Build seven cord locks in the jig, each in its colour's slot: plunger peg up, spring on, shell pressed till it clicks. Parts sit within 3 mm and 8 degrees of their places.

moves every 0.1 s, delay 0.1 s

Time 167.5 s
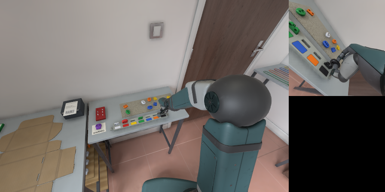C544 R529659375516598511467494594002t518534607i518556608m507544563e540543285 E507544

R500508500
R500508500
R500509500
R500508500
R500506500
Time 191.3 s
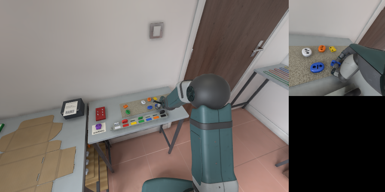C544 R521670393467594512532499595000t518536606i519554608m506544569e538554303 E507544

R499499501499466474500
R499500501501465474500
R499500500502472480500
R499500500501486490500
hold
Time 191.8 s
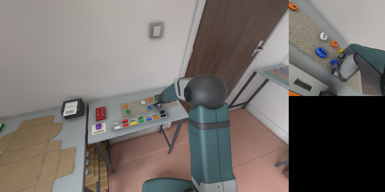C544 R522670393511599503472500596000t518536606i519554607m506544566e537554303 E507544

R500500500500500500500
hold
Rt501504498i501496498m500501499
Rm500501498
R500498500m500501498
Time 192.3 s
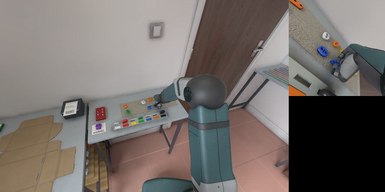C544 R522670393512599504471500596000t518536606i519553607m506544566e537554303 E507544

R500493500t500505498m500500498
R497487495
R492483488500500501500i500496498m500500499
R484482476501500503500
R475486464501500505500
